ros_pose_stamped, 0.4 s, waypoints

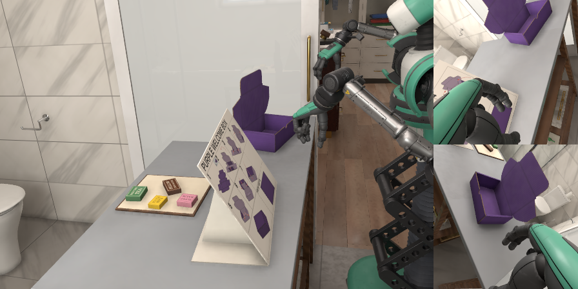R 317 -429 220, 2 -6 -100, 88 48 -1, 69, tips 15 5 125, 24 89 125, 7 88 126, -10 40 67, -21 40 59. L 394 266 193, -2 1 -100, -70 71 2, 40, tips 15 -19 125, 24 -74 125, 7 -74 125, -10 -40 66, -21 -39 59. Base. Camera 418 1387 645, 21 -90 -38, -98 -19 -8
right_pose: {position: {x: 0.3174, y: -0.4289, z: 0.2200}, orientation: {x: 0.511, y: 0.859, z: -0.021, w: 0.026}}
right_gripper: {position: 0.0690}
right_thumb: {thumb_x: 0.0150, thumb_y: 0.0046, thumb_z: 0.1246}
right_index: {index_x: 0.0237, index_y: 0.0887, index_z: 0.1254}
right_middle: {middle_x: 0.0068, middle_y: 0.0884, middle_z: 0.1257}
right_ring: {ring_x: -0.0102, ring_y: 0.0402, ring_z: 0.0666}
right_little: {little_x: -0.0213, little_y: 0.0396, little_z: 0.0591}
left_pose: {position: {x: 0.3938, y: 0.2656, z: 0.1926}, orientation: {x: 0.379, y: -0.925, z: -0.010, w: 0.005}}
left_gripper: {position: 0.0401}
left_thumb: {thumb_x: 0.0152, thumb_y: -0.0188, thumb_z: 0.1248}
left_index: {index_x: 0.0243, index_y: -0.0737, index_z: 0.1250}
left_middle: {middle_x: 0.0068, middle_y: -0.0741, middle_z: 0.1251}
left_ring: {ring_x: -0.0100, ring_y: -0.0402, ring_z: 0.0660}
left_little: {little_x: -0.0215, little_y: -0.0387, little_z: 0.0594}
base: {forward: 0.0000, left: 0.0000, turn_left: 0.000}

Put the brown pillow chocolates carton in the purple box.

right_pose: {position: {x: 0.3177, y: -0.4271, z: 0.2207}, orientation: {x: 0.511, y: 0.859, z: -0.022, w: 0.026}}
right_gripper: {position: 0.0689}
right_thumb: {thumb_x: 0.0151, thumb_y: 0.0047, thumb_z: 0.1246}
right_index: {index_x: 0.0236, index_y: 0.0894, index_z: 0.1250}
right_ring: {ring_x: -0.0102, ring_y: 0.0403, ring_z: 0.0664}
right_little: {little_x: -0.0210, little_y: 0.0396, little_z: 0.0591}
left_pose: {position: {x: 0.3938, y: 0.2670, z: 0.1921}, orientation: {x: 0.379, y: -0.925, z: -0.008, w: 0.005}}
left_gripper: {position: 0.0398}
left_thumb: {thumb_x: 0.0153, thumb_y: -0.0188, thumb_z: 0.1248}
left_index: {index_x: 0.0242, index_y: -0.0737, index_z: 0.1250}
left_ring: {ring_x: -0.0101, ring_y: -0.0402, ring_z: 0.0662}
left_little: {little_x: -0.0207, little_y: -0.0388, little_z: 0.0588}
base: {forward: 0.0514, left: 0.1058, turn_left: 0.124}
